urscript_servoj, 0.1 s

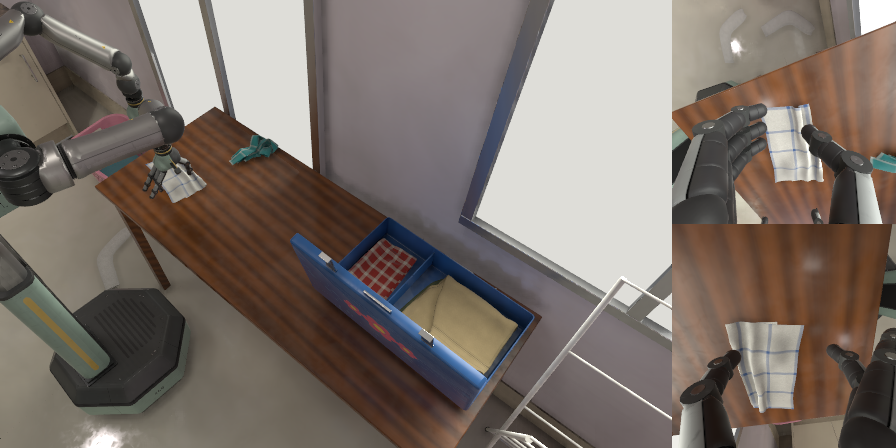R joints 86 12 -118 91 -62 -4 -8, 480 -43 102, -1 0 -100, -100 5 1, 101, tips 0 -61 146, 23 103 129, 0 58 147, -23 103 129. L joints 93 30 -125 90 -57 3 -52, 544 204 125, 0 -1 -100, 93 -37 0, 39, tips 0 30 145, 23 -28 147, 0 -28 147, -23 -28 147. Torso joints 853. Base. Camera 11 -1296 1452, 43 41 -80, 69 -72 0
servoj([1.5034, 0.2115, -2.0537, 1.5887, -1.0774, -0.0710, -0.1445]) # right
rq_move(51) # right
set_thumb([0.000, -0.061, 0.146]) # right
set_index([0.023, 0.103, 0.129]) # right
set_middle([0.000, 0.058, 0.147]) # right
set_ring([-0.023, 0.103, 0.129]) # right
servoj([1.6301, 0.5261, -2.1741, 1.5748, -0.9892, 0.0465, -0.9004]) # left
rq_move(175) # left
set_thumb([0.000, 0.030, 0.145]) # left
set_index([0.023, -0.028, 0.147]) # left
set_middle([0.000, -0.028, 0.147]) # left
set_ring([-0.023, -0.028, 0.147]) # left
set_torso([0.853])
set_base([0.000, 0.000, 0.0000])

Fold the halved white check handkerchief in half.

servoj([1.4880, 0.2070, -2.0573, 1.5779, -1.0711, -0.0805, -0.1371]) # right
rq_move(81) # right
set_thumb([0.000, -0.055, 0.145]) # right
set_middle([0.000, 0.046, 0.147]) # right
set_ring([-0.023, 0.102, 0.129]) # right
set_index([0.023, -0.028, 0.146]) # left
